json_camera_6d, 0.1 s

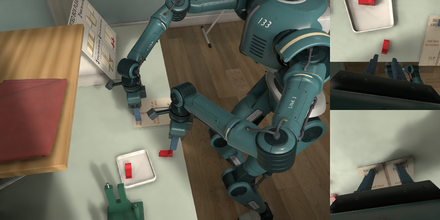R -107 6 1235, 9 71 69, -11 -68 72, 60. L 29 102 1045, -11 70 71, 8 -70 71, 38. Base. Camera 869, -4 -72 -69
{"right": {"position": [-0.107, 0.006, 1.235], "rotation": [-0.989, 0.146, -0.017, -0.113, -0.684, 0.721], "gripper": 0.060}, "left": {"position": [0.029, 0.102, 1.045], "rotation": [-0.990, -0.136, -0.024, 0.079, -0.701, 0.709], "gripper": 0.038}, "base": [0.000, 0.000, 0.000]}

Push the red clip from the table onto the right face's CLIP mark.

{"right": {"position": [-0.106, 0.008, 1.238], "rotation": [-0.989, 0.147, -0.015, -0.113, -0.686, 0.719], "gripper": 0.060}, "left": {"position": [0.026, 0.109, 1.051], "rotation": [-0.990, -0.140, -0.025, 0.080, -0.696, 0.713], "gripper": 0.038}, "base": [0.000, 0.000, 0.000]}
